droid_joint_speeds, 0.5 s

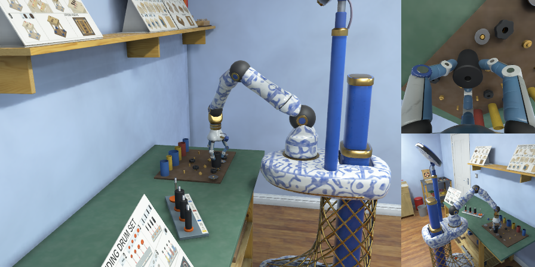R joints 0 49 -34 100 39 42 -74, 495 -201 69, 0 0 -100, 94 35 0, 44, tips 0 -30 146, 26 15 146, -26 15 145. Torso joints 532. Base. Camera 43 1728 772, 26 -93 -28, -97 -26 -3

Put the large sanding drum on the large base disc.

[-0.13, -0.14, -0.11, 0.03, -0.07, 0.12, 0.09, 0.80, 0.000, 0.003, -0.001, -0.004, -0.003, -0.003, 0.005, -0.003, -0.003, -0.002, 0.000, 0.000, 0.000]
